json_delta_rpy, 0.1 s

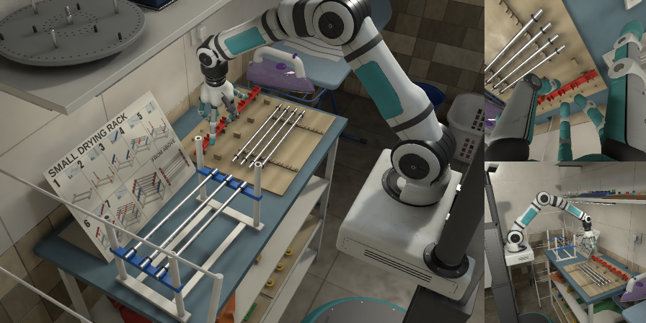R 669 -83 1028, 4 -14 -99, 100 5 3, 33, tips 0 -26 146, 109 -36 133, 14 19 146, -14 19 146, -109 -35 133. Base. Camera -2 918 1921, 38 -64 -67, -86 -51 0

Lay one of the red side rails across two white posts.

{"arm": {"position": {"x": 13.0, "y": -8.8, "z": -10.0}, "rotation": {"roll": 0.4, "pitch": 0.9, "yaw": 0.4}, "grip": 0.16, "thumb": {"thumb_x": 0.0, "thumb_y": -10.4, "thumb_z": 6.0}, "index": {"index_x": 3.6, "index_y": -1.6, "index_z": -3.7}, "middle": {"middle_x": 6.0, "middle_y": 8.9, "middle_z": 4.9}, "ring": {"ring_x": -6.0, "ring_y": 8.8, "ring_z": 4.9}, "little": {"little_x": -3.6, "little_y": -0.6, "little_z": -3.7}}}
